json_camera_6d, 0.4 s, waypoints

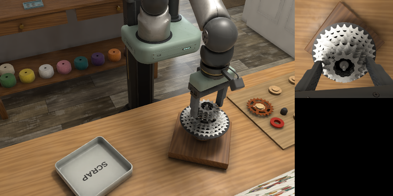R 163 25 818, 0 75 66, -87 33 -37, 77. Base. Camera 711, 0 -75 -66
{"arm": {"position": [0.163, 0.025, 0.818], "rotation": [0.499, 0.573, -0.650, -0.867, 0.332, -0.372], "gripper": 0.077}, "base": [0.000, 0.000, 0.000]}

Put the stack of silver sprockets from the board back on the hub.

{"arm": {"position": [0.162, 0.026, 0.820], "rotation": [0.499, 0.574, -0.649, -0.867, 0.332, -0.372], "gripper": 0.067}, "base": [0.000, 0.000, 0.000]}
